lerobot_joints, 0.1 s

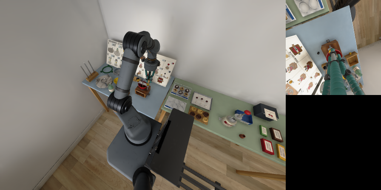R joints 23 67 33 93 -19 68 49, 206 -431 218, 0 8 -100, -38 92 8, 21. Torso joints 874. Camera -26 106 846, 27 -50 -83, -88 -48 0
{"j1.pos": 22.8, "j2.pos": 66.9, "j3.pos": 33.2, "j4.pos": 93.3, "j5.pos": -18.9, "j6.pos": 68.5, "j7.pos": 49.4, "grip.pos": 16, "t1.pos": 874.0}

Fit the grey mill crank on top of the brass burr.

{"j1.pos": 23.1, "j2.pos": 67.1, "j3.pos": 33.7, "j4.pos": 93.1, "j5.pos": -18.6, "j6.pos": 67.8, "j7.pos": 49.1, "grip.pos": 9, "t1.pos": 874.0}
